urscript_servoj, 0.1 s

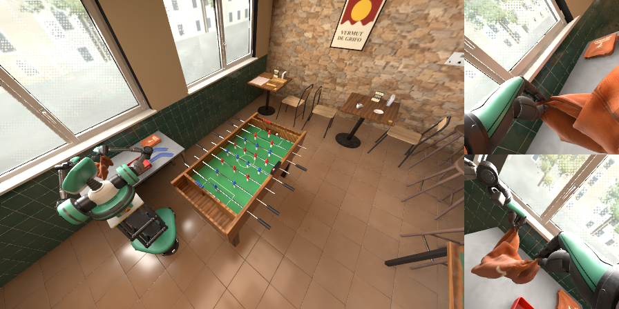R joints 75 56 -34 134 58 -86 46, 467 -142 404, 40 11 -91, 88 25 41, 0, tips 10 46 124, 22 54 127, 4 52 127, -12 47 122, -27 49 109. L joints 68 17 -35 86 48 -70 1, 647 13 310, 28 -22 -94, -73 59 -35, 1, tips 15 -41 124, 21 -56 127, 6 -58 126, -13 -48 122, -28 -49 110. Torso joints 248. Base. Camera -1169 -233 1436, 46 -48 -74, -77 -64 -6
servoj([1.3109, 0.9850, -0.5965, 2.3373, 1.0113, -1.5012, 0.8086]) # right
rq_move(255) # right
set_thumb([0.010, 0.046, 0.124]) # right
set_index([0.022, 0.054, 0.127]) # right
set_middle([0.004, 0.052, 0.127]) # right
set_ring([-0.012, 0.047, 0.122]) # right
set_little([-0.027, 0.049, 0.109]) # right
servoj([1.1936, 0.2933, -0.6042, 1.4947, 0.8459, -1.2199, 0.0246]) # left
rq_move(253) # left
set_thumb([0.015, -0.041, 0.124]) # left
set_index([0.021, -0.056, 0.127]) # left
set_middle([0.006, -0.058, 0.126]) # left
set_ring([-0.013, -0.048, 0.122]) # left
set_little([-0.028, -0.049, 0.110]) # left
set_torso([0.248])
set_base([0.000, 0.000, 0.0000])

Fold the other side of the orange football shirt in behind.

servoj([1.3236, 0.9827, -0.6000, 2.3342, 0.9824, -1.5098, 0.8182]) # right
set_thumb([0.017, 0.064, 0.117]) # right
set_index([0.019, 0.037, 0.120]) # right
set_middle([0.005, 0.043, 0.122]) # right
servoj([1.1815, 0.3305, -0.5824, 1.5700, 0.7953, -1.2335, 0.1032]) # left
rq_move(255) # left
set_thumb([0.021, -0.082, 0.101]) # left
set_index([0.019, -0.029, 0.114]) # left
set_middle([0.005, -0.044, 0.119]) # left
set_base([0.000, 0.000, 0.0001])
